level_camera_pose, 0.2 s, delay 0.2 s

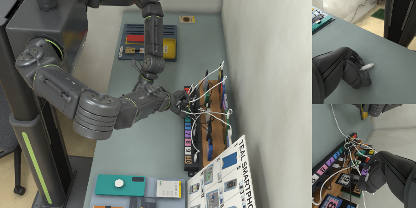R 108 926 885, 67 74 -10, 14 0 99, 9, tips 14 24 90, 15 55 91, 5 36 63, -8 34 56, -18 33 50. L -95 1108 1120, -23 92 32, 39 -21 90, 10, tips 14 -23 91, 15 -55 91, 6 -37 62, -8 -34 55, -18 -33 49. Base. Camera 1109, 0 71 71, 100 0 0
R527732471567574490514500599009t500500500i500500500m500500500r500500500l500500500 L476777530477592532539479590010t500500500i500500500m500500500r500500500l500500500 B500500500

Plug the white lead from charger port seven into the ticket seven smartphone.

R527732471567574490514500599008t500500501r500500499l501500499 L476777530479591534538475589010t500499500i500499501
